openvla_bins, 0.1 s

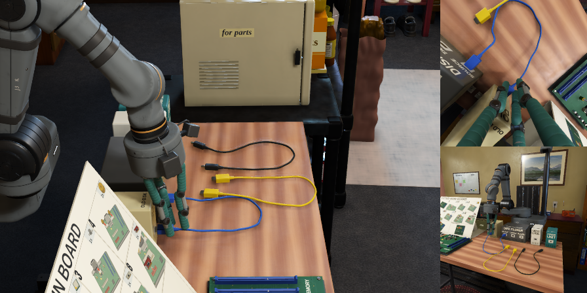R -85 145 1333, 17 84 52, 98 -14 -10, 21. Camera 1727, -2 -85 -52

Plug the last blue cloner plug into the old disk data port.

124 128 129 129 127 130 0
